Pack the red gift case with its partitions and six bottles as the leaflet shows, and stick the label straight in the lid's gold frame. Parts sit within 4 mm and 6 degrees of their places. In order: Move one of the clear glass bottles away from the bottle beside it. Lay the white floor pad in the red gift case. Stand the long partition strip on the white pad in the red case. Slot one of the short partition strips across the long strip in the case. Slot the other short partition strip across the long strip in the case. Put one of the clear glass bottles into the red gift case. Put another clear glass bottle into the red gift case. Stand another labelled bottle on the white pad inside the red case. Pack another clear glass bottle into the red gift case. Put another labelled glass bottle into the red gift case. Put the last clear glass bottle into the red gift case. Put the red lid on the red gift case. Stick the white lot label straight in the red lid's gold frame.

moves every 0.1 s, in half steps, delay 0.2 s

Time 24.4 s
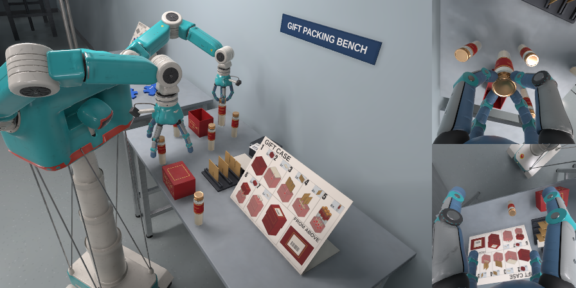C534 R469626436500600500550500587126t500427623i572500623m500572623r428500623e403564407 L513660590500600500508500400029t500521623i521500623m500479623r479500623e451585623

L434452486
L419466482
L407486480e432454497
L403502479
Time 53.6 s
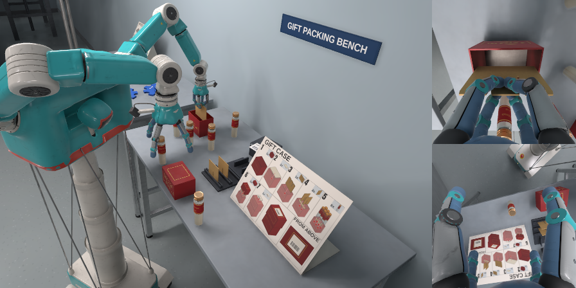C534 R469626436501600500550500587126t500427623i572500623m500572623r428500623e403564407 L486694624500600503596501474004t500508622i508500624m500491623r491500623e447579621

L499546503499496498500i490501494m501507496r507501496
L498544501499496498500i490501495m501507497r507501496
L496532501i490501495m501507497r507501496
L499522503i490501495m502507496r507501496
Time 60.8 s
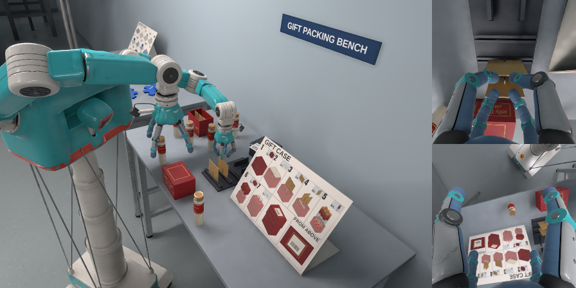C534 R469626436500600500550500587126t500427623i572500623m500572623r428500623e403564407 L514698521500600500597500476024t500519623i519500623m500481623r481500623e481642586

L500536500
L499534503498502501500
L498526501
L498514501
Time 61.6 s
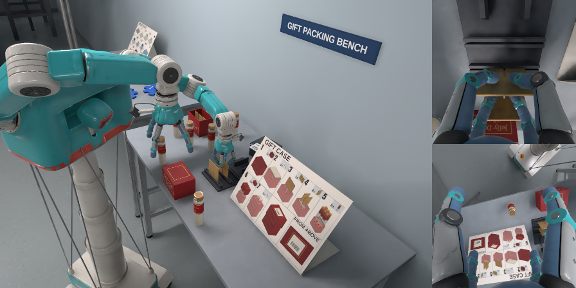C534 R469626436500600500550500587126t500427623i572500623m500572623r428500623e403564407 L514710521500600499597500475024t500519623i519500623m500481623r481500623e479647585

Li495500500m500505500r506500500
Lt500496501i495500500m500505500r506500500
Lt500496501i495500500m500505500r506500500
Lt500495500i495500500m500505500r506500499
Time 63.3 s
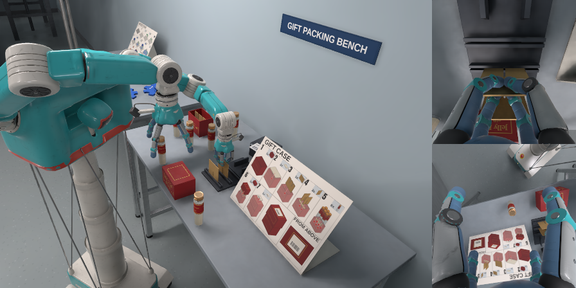C534 R469626436500600500550500587126t500427623i572500623m500572623r428500623e403564407 L514708521500600500597500475003t500509623i509500623m500492623r492500623e479646585

L498454501
L497448503500502500500
L497438505500506500500
L495424510500510500500
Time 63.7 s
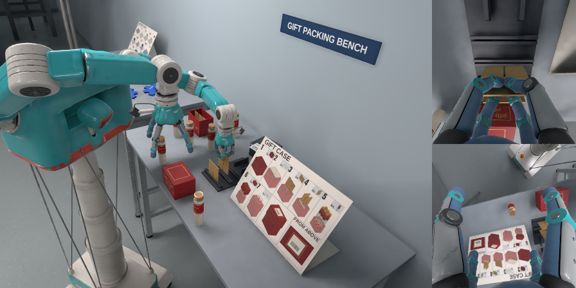C534 R469626436500600500550500587126t500427623i572500623m500572623r428500623e403564407 L514699521500600499597500474003t500509623i509500623m500492623r492500623e481642586

L492418520500516500500
L489418531500520500500
L486424542502524499500
L483434556502528499500
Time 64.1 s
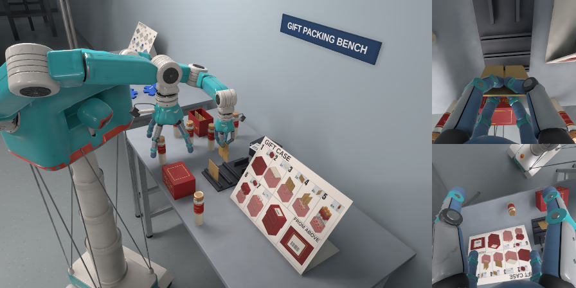C534 R469626436500600500550500587126t500427623i572500623m500572623r428500623e403564407 L513684524500600499594500465003t500509623i509500623m500492623r492500623e482635590

L479446570500532500500
L475458584501536502500
L471468592501538502500
L470476600500542500500
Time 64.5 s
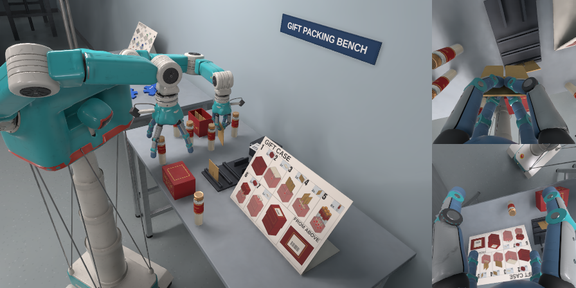C534 R469626436500600500550500587126t500427623i572500623m500572623r428500623e403564407 L510671538500600500584499446003t500509623i509500623m500492623r492500623e478625601

L469480605500544500500
L469482605500544500500
L470482600500542500500
L470482596503542501500
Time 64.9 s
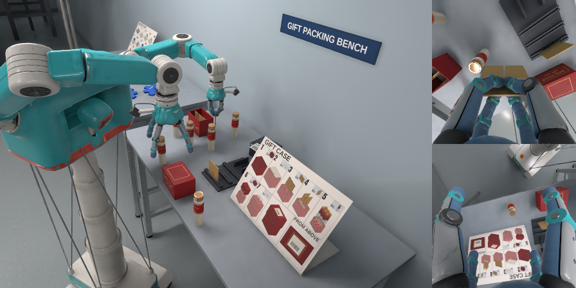C534 R469626436500600500550500587126t500427623i572500623m500572623r428500623e403564407 L504667560500600499563500422003t500509623i509500623m500492623r492500623e465610618

L473482591503540501500
L475482597500540500500m499509495
L473480605499542498500
L470482609500544500500
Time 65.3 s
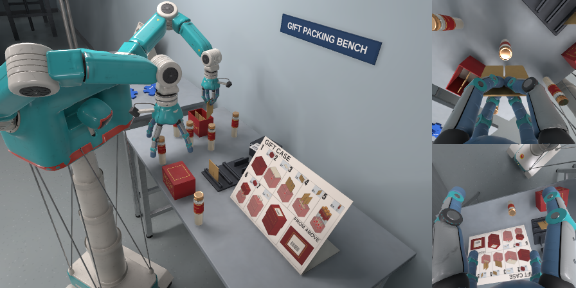C534 R469626436500600500550500587126t500427623i572500623m500572623r428500623e403564407 L497663584499600500533500406003t500509623i509500623m500492623r492500623e445571617

L471490604502542499500
L474502593502540499500
L477516579501536502500
L481534565501532502500
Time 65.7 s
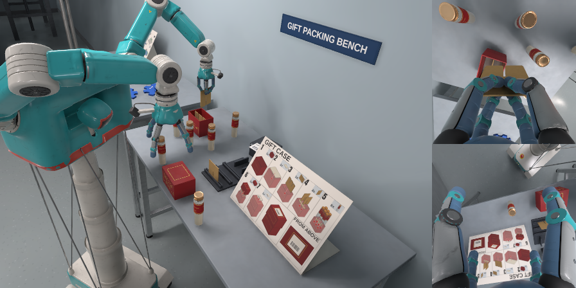C534 R469626436500600500550500587126t500427623i572500623m500572623r428500623e403564407 L492662606500600500502500400003t500509623i509500623m500492623r492500623e435563616

L486550553500528500500
L489560537502522499500
L492566526502518499500i493500497m499509495
L496558514501512502500m499509495
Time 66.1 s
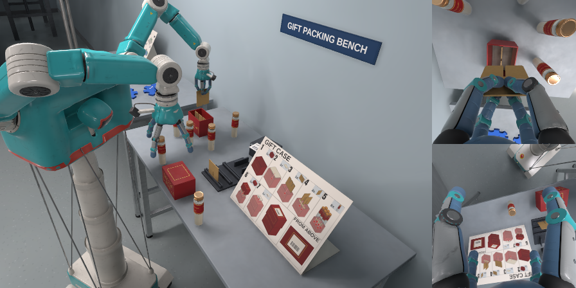C534 R469626436501600500550500587126t500427623i572500623m500572623r428500623e403564407 L489671617500600500483500401003t500509623i509500623m500492623r492500623e435566618

L497544505500506500500m499509495
L498526501m499509495
L498510501502502499500m499509495r509500496
Lm499509495
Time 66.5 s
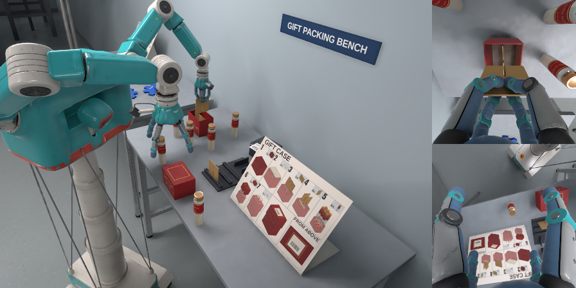C534 R469626436500600500550500587126t500427623i572500623m500572623r428500623e403564407 L489683620500600500476500403003t500509623i509500623m500492623r492500623e441574621

L498496501500500500500m499509495
Lm499509495r509500495
Lm499509495
L500502500m499509495
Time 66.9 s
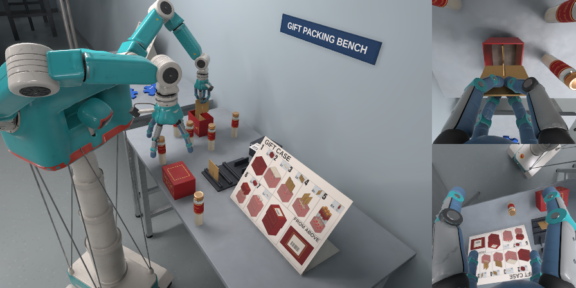C534 R469626436501600500550500587126t500427623i572500623m500572623r428500623e403564407 L488683620500600501475500403003t500509623i509500623m500492623r492500624e441574621

L502508499498500501500m499509495
L503512501m499509495
L503512503m499509495
L501514502501500502500m499509495
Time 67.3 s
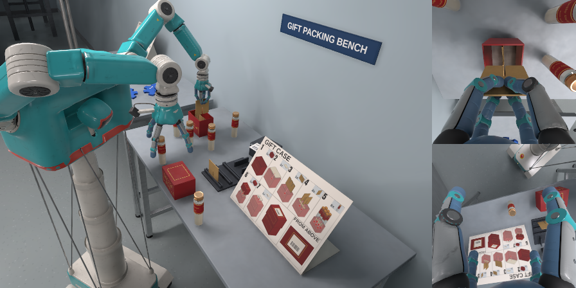C534 R469626436501600500550500587126t500427623i572500623m500572623r428500623e403564407 L489685620499600500475500403003t500509623i509500623m500492623r492500623e442575622

L498516501m499509495
L498516501m499509495
L500516500m499509495
L500516500m498509495
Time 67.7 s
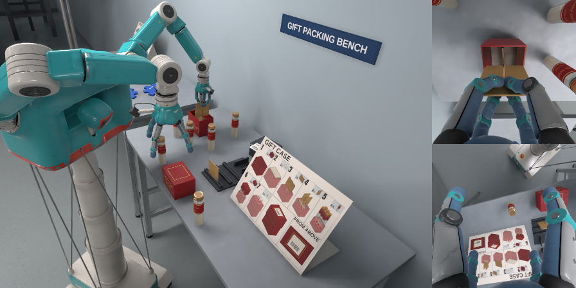C534 R469626436501600500550500587126t500427623i572500623m500572623r428500623e403564407 L489689620498600500475500403003t500509623i509500623m500492623r492500623e444578623

L499518503m498509495
L499514503m498509495
Lm498509495
Lm498509495
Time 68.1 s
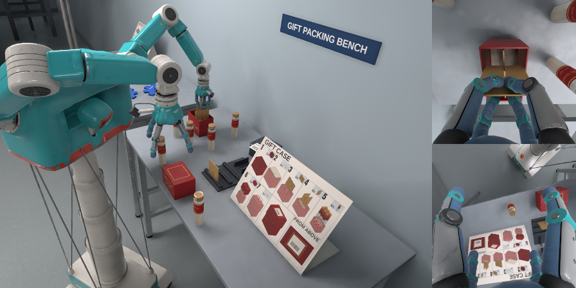C534 R469626436501600500550500587126t500427623i572500623m500572623r428500623e403564407 L489693620498600500475500403003t500509623i509500623m500492623r492500623e445580623

Lm498509495
Lm498509495
L498508501m498509495
L498520501m498509495
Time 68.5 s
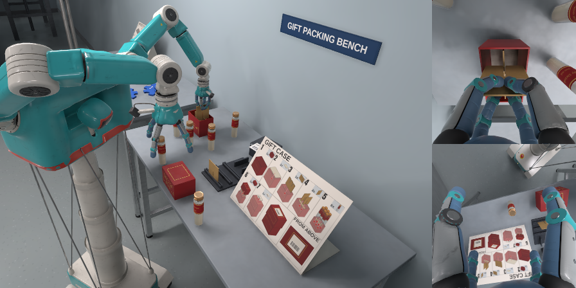C534 R469626436501600500550500587126t500427623i572500623m500572623r428500623e403564407 L489693620498600500475500403003t500509623i509500623m500492623r492500623e446581623

L498528501499500498500m498509495
L498528501m498509495
L498522501m498509495
L500518500m498509495
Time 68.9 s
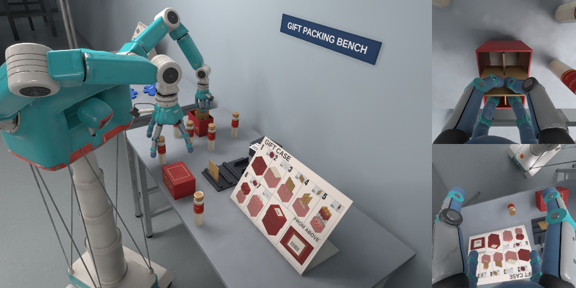C534 R469626436501600500550500587126t500427623i572500623m500572623r428500623e403564407 L489698620499600500475499403003t500509623i509500623m500492623r492500623e447584624

L500518500m498509495
L500518500m498509495
L498510501m498509495
L498502501m498509495
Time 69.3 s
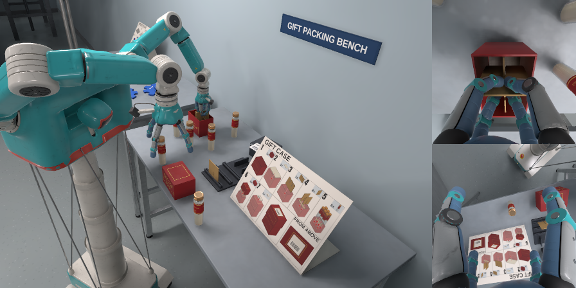C534 R469626436501600500550500587126t500427623i572500623m500572623r428500623e403564407 L489703620499600500475499403003t500509623i509500623m500492623r492500623e449588625

Lm498509495
Lm498509495
Lm498508495
Lt500497499i497500498m499504498r504500498
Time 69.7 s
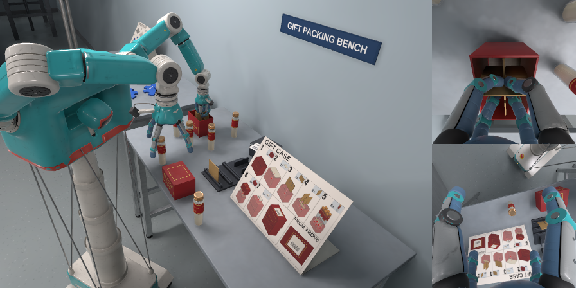C534 R469626436501600500550500587126t500427623i572500623m500572623r428500623e403564407 L489704620499600500475500403003t500509623i509500623m500492623r492500623e449589625

Lt500501500i501500500m500499500r499500500
Lt500502500i502500500m500499500r498500500
Lt500503500i503500500m500497500r497500500
Lt500504500i504500500m500496500r496500500
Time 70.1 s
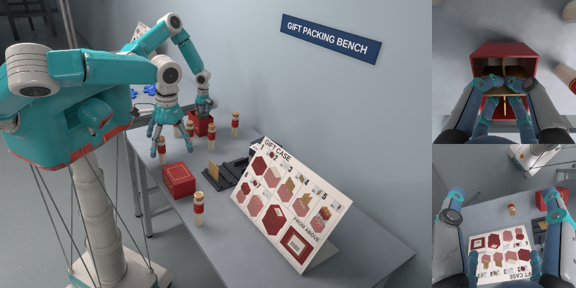C534 R469626436501600500550500587126t500427623i572500623m500572623r428500623e403564407 L489704620499600500475500403006t500511624i510500623m500491623r491500624e449589625

Lt500508500i508500500m500491500r491500500
Lt500505500i506500500m500493500r493500500
hold
hold
